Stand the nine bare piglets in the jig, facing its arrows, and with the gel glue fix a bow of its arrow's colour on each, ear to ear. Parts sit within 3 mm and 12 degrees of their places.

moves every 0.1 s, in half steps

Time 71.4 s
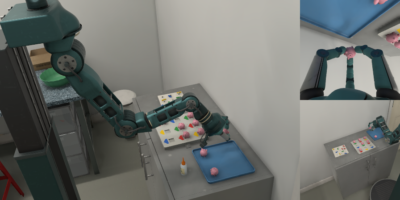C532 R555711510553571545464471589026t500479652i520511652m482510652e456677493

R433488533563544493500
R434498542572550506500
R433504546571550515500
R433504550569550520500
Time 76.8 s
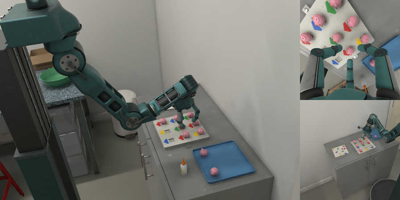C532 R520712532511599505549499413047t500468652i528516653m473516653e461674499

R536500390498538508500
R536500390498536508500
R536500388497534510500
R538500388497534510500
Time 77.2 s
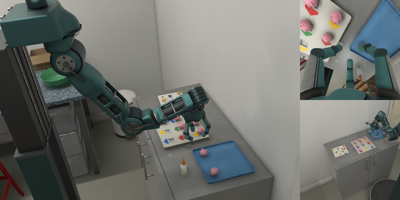C532 R527712509505600502524501403047t500468652i528516653m473516653e465673489

R538500388496536511500
R536500388498536508500
R535502392499538502500
R532506401498536499500
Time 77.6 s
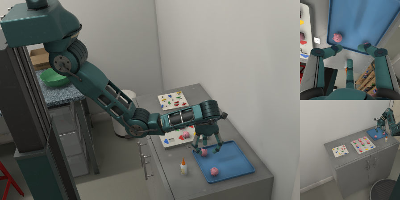C532 R535712485500600501497501400047t500468652i528516653m473516653e471668479

R527510416498530499500
R518514445498522499500
R510516470499514497500
R504512489
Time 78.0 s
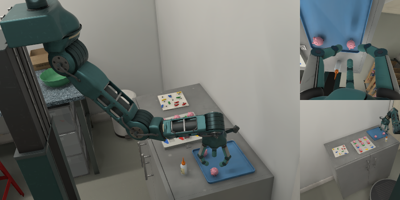C532 R539715472500600500479500402047t500468652i528516653m473516653e473666473

hold
R499500502500500500500
hold
R499502502
R499512502
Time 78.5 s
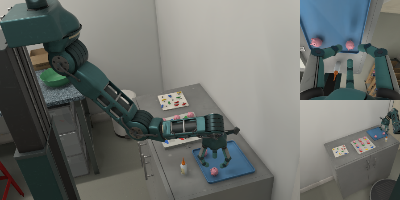C532 R539716471500600500479500402047t500468652i528516653m473516653e472666473

R499526502
R500542500
R500550500
R500542500
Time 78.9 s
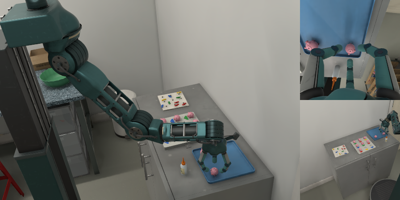C532 R539724472500600500479500402047t500468652i528516653m473516653e472666473

R500528500
R500514500
hold
hold
Rt500503500i497498500m503498500
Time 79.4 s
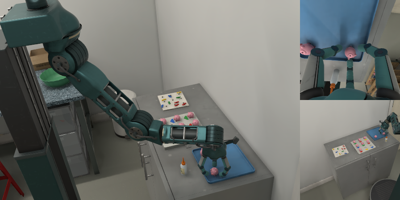C532 R539728472500600500479500402047t500468652i528516653m473516653e472666473

Rt500505500i495497500m505497500
Rt500505500m505497500
Rt500505500i495497500m505497500
Rt500505500i495497500m505497500
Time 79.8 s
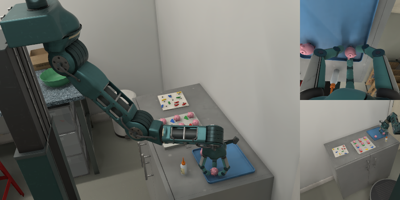C532 R539728472500600500479500402035t500474652i523513653m478513653e472666473

Rt500505500i495497500m505497500
Rt500505500i495497500m505497500
Rt500501500i498499499m502499499
Rt500504498i494496497m507496497
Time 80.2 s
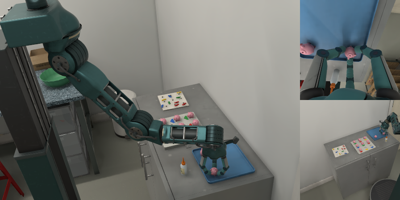C532 R539728472500600500479500402028t500478653i519511653m481511654e472666473

Rt500507496i490494494m511494494
Rt500509496i488493494m512493494
hold
Rt500508497i489494495
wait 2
R500488500
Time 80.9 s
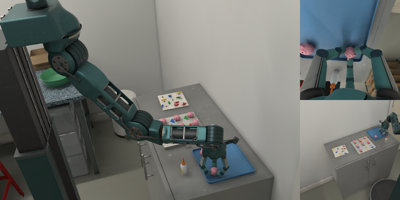C532 R539728472500600500479500402026t500479652i519511652m482510653e472666473

R499474504500502500500
R485462520500510500500
R469460543500518500500
R451472568500526500500
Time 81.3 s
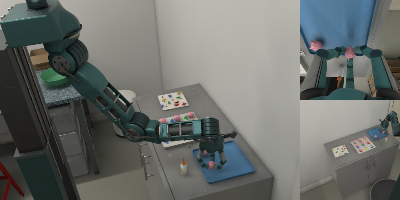C532 R536721476500600500472500404026t500479652i519511652m482510653e467670476

R438486587500530500500
R432496594499532502500
R432500594502532501500
R433500592502532501500
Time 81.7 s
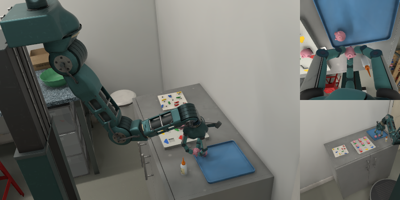C532 R522719495500600500451500413026t500479652i519511652m482510653e451680486

R433500592500532500500
R434502594500532500500
R434504592502532501500
R439506583502530501500
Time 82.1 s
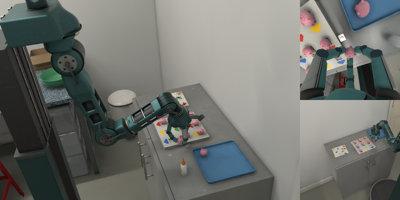C532 R508719515500600500432500427026t500479652i519511652m482510653e435684491

R448510571502526501500
R465516550502518501500
R481518527500512500500
R493512510
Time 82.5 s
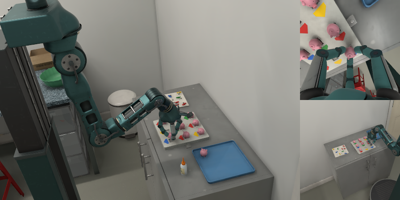C532 R500722526501600500422500437026t500479652i519511652m482510653e428685492

hold
hold
R500500500
hold
R500506500502502501500
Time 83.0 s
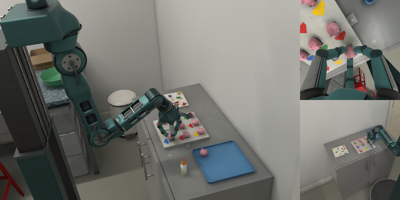C532 R500723526501600500422500438026t500479652i519511652m482510653e427685492

R500512500502504501500
R500516500
R499514502t500506498i492495497m508495496
Rt500502499i497498499m503498499
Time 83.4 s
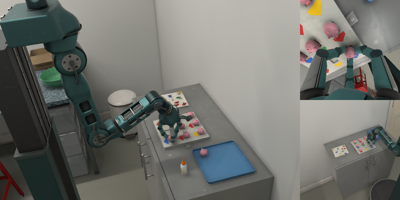C532 R500726526500600500421500439026t500478652i519511652m482510653e427685491

R500502500t500499500i501500500m499500500
Rt500499500m499501500
Rt500498500i501501500m498501500
Rt500498500i502501500m498501500
Rt500494500i505503500m494503500
Ri505503500
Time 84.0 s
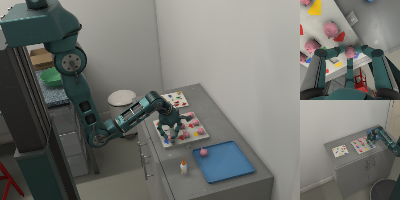C532 R500726526500600501421501439034t500474652i522513653m478513653e426685491

hold
hold
Rt500499500
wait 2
R500488500
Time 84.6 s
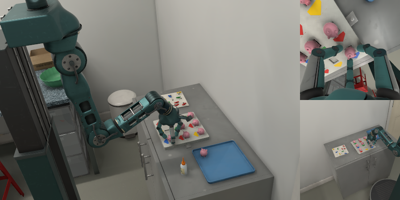C532 R500726526500600501421501439043t500470652i526515653m474515653e426685491

R500474500496496499500t500498500i502501499m498501499
R499468502485474487500
R499468502473450472500i502501500m498501500
R499468502465436466500
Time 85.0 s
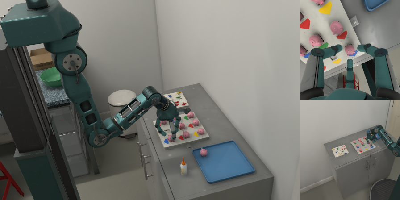C532 R500720526511599491433501426047t500468652i527516652m473516652e426685492

R504468501460430462500
R511472499456428461500
R517476499453428462500
R526480498448430464500
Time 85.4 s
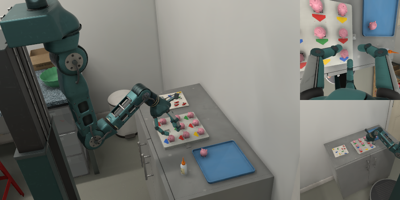C532 R503713526546585477477486404047t500468652i528516652m472516653e421686489

R531484495446430466500
R535490497445430470500
R537494495442432471500
R540498494440434472500
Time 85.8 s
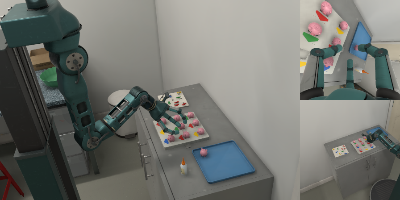C532 R511710525576561478517448416048t500468652i528516652m472516653e418686487

R542500493439434474500
R545500491440434478500
R547500492439434480500
R547500492438434482500
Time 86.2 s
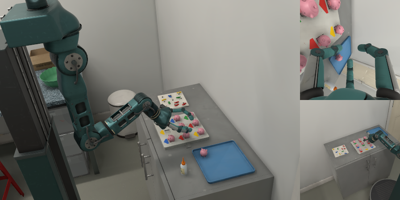C532 R521710524592540497536415461048t500468652i528516652m472516653e418686488

R545502489438434484500
R546500488440436485500
R546498488439436487500
R547500486438436490500
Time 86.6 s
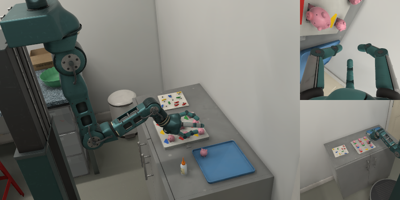C532 R531710522591535525530407519048t500468652i528516652m472516653e423686490

R546500481439436493500
R543498476439436495500
R538496472438436497500
R530496466435436498500
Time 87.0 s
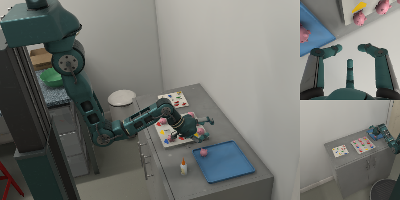C532 R540710518575547546506426567048t500468652i528516652m472516653e434684491

R517498459435434500500
R501498458434434502500
R488496460434434504500
R479496466434432508500
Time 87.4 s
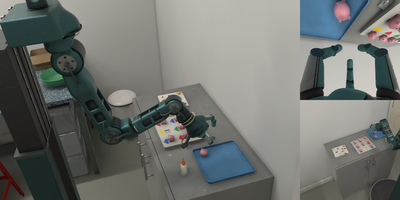C532 R540710509550572548467464587048t500468652i528516652m472516653e443683491

R476500469436432511500
R478506472437432513500
R480512477438432516500
R485518482440432523500
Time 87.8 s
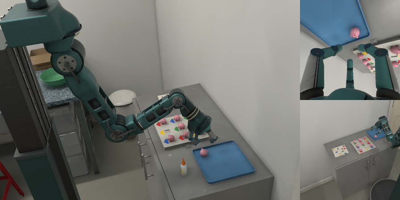C532 R535711502522594527428497570048t500468652i528516652m472516653e448681492

R491524489445438526500
R496520494459452523500
R498514499476468515500
R500506500489484509500
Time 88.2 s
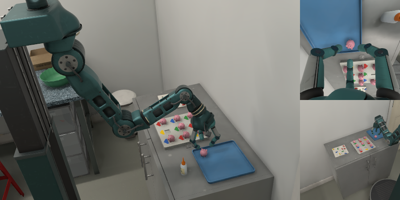C532 R533716500501600502408500540048t500468652i528516652m472516653e454678495

hold
R498500499
hold
R500502500
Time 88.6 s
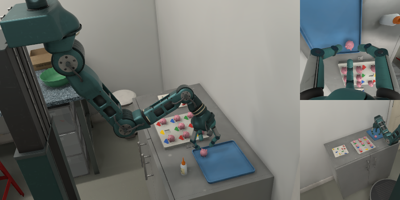C532 R533716500500600500407500538048t500468652i528516652m472516653e455678495

R500514500
R500528500
R498544499
R500550500
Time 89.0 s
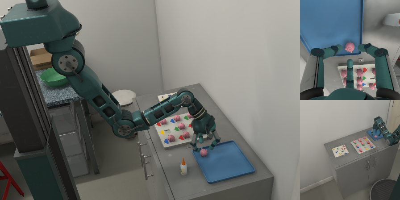C532 R533721500499600500407499538048t500468652i528516652m472516653e453679495

R500542500
R500528500
R500514500
hold
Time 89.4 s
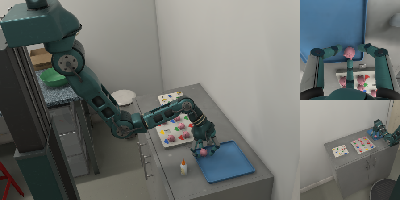C532 R533728500499600500407499538048t500468652i528516652m472516653e452679495

hold
Rt500503500i498499500m503498500
Rt500505500i496498500m505497500
Ri496498500
Rt500505500i496498500m505497500
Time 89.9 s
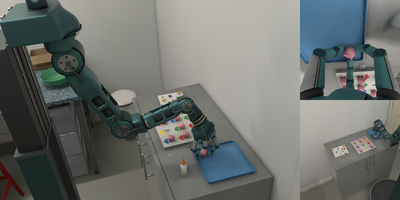C532 R533728500500600500407500538038t500473652i524514652m477513653e452679495

Rt500505500i496498500m505497500
Rt500505500i496498500m505497500
Rt500505500i496498500m505497500
Rt500505500i496497500m505497500
Rt500501499i498499499m503499498
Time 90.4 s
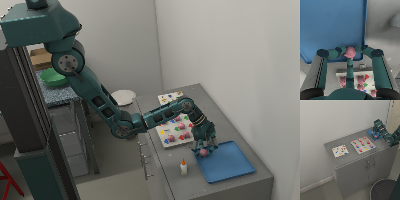C532 R533728500500600500407500538028t500478653i521512653m482511653e452679495

Rt500504498i494496497m507496496
Rt500507496i490494495m511494494
Rt500509496i489494494m511493494
Ri489494495m511494495
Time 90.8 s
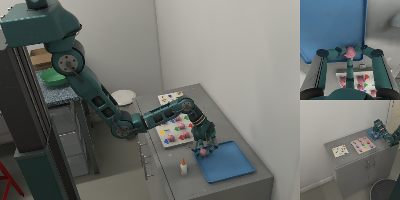C532 R533728500500600500407500538026t500479652i520511652m483510652e452679495

hold
hold
R500488500
R500474500503504497500
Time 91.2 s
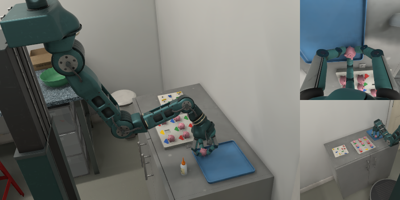C532 R533726500500600501408500538026t500479652i520511652m483510652e452679495

R501466498518520489500
R497462497535540482500
R498458499549554478500
R501456504557562479500
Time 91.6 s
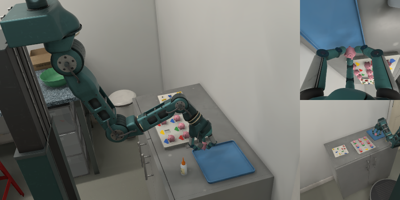C532 R533718501517595525424497564026t500479652i520511652m483510652e447681492

R506458514562562482500
R509462524565560487500
R516474537564560496500
R521484547566560504500
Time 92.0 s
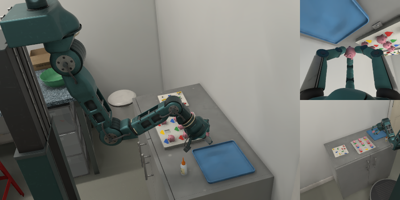C532 R536710507542574553457465583026t500479652i520511652m483510652e442683490

R521494553566558511500
R518500556567558515500
R509502562565558521500
R498502565563558525500
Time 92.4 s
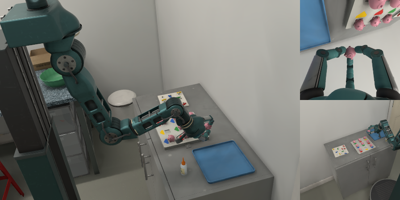C532 R539709520559552561497425566026t500479652i520511652m483510652e441683490

R484500564561560526500
R468502559560560530500
R454500550557560533500
R446498544553560536500
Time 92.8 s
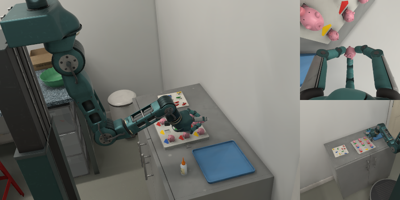C532 R532709532574543551537410522026t500479652i520511652m483510652e435684492

R440498537550560539500
R437498532547558543500
R435498525542556545500
R434500521539556548500
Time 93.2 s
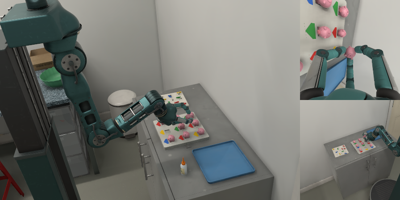C532 R518709538578553534562427472026t500479652i520511652m483510652e427685491

R433500518538556552500
R434502516533556555500
R438508516527556559500
R443516515521556564500
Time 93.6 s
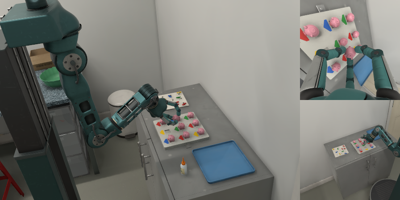C532 R504711542561577518565465432026t500479652i520511652m483510652e425685491

R454528512513554569500
R465540510506552571500
R481542507498550571500
R491540503494544565500
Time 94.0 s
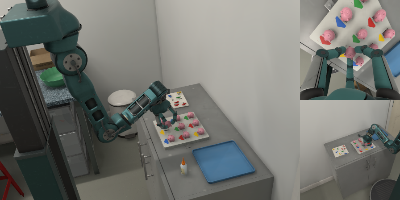C532 R497719543520598505544495410026t500479652i520511652m483510652e435684496

R497528501494534551500
R500518500494520532500
R500508500498510514500
hold
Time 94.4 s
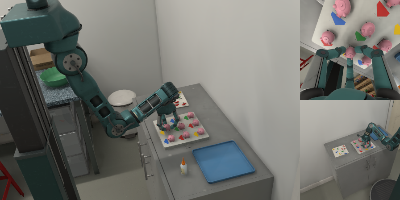C532 R496723543500600500532500405026t500479652i520511652m483510652e443682500

R500500500500500500500
hold
hold
R501506498500498500500
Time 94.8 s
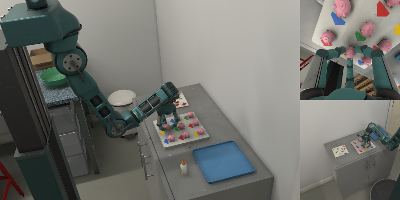C532 R496723543500600500533500405026t500479652i520511652m483510652e444682500

R499512497500496500500
R498514499
R498512499t500506498i493495497m508495497
R500508500t500502499i497498499m503498499
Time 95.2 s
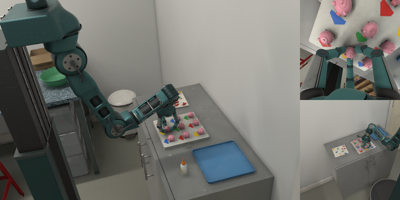C532 R496726543500600500534500406026t500479652i520511652m482510652e443682499

Rt500499500i501500500m499500500
Rt500499500i501501500
Rt500498500i501501500m499501500
Rt500498500i502501500m498501500
Rt500495500i505503500m493504500
Rt500494500
